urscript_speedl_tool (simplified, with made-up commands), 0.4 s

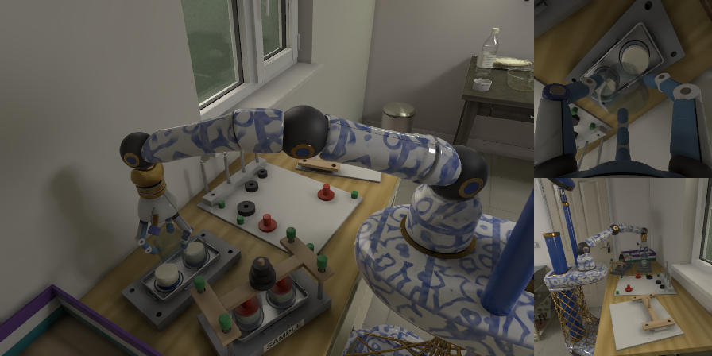R -265 596 601, 2 100 0, -94 2 33, 65, tips 0 -40 146, 35 20 146, -36 20 146. Base. Camera 744, -3 58 82, 100 5 0

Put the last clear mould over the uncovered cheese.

speedl(in_tool([0.075, 0.019, 0.050, 0.00, 0.00, 0.00]), a=5)
rq_move(166)
set_thumb([0.000, 0.000, 0.000])
set_index([0.000, 0.000, 0.000])
set_middle([0.000, 0.000, 0.000])
set_base([0.000, 0.000, 0.000])
